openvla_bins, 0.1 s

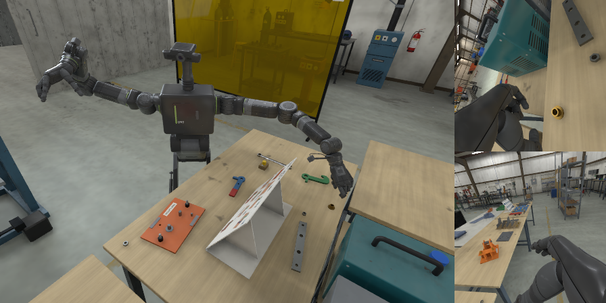R -616 -213 888, 40 91 -9, -70 24 -67, 96, tips 15 -12 123, 21 106 124, 4 106 125, -13 107 122, -28 104 102. L 511 190 1091, 26 79 56, -9 -56 82, 24, tips 16 -19 108, 17 -72 107, 7 -44 74, -10 -40 66, -21 -39 60. Base. Camera 818, 6 -83 -56

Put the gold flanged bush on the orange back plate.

128 128 128 128 128 128 255 128 128 128 128 128 128 128 128 128 128 128 128 128 128 128 127 132 129 128 128 128 61 129 127 128 128 128 128 128 128 128 128 128 128 128 128 128 128 128 128
